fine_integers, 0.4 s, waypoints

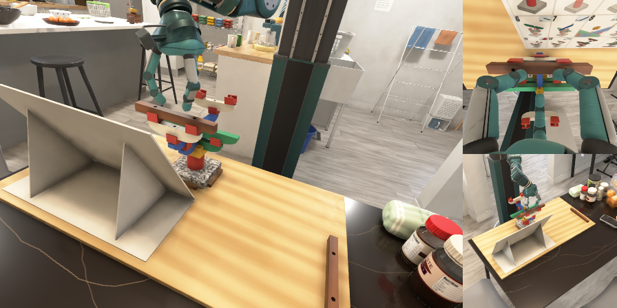R 559 -199 268, 0 0 -100, -54 -84 0, 52, tips 0 -34 152, 30 17 153, -29 17 153. Base. Camera 977 51 444, -81 -23 -54, -34 93 12
55938,-19904,26811,-30113,8818,-64,5189,0,-3444,15242,2974,1717,15305,-2941,1698,15277,0,0,0

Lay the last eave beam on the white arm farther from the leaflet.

55269,-19027,27021,-30132,8751,-58,4665,0,-3222,15243,2752,1604,15224,-2641,1498,15227,-3,0,1
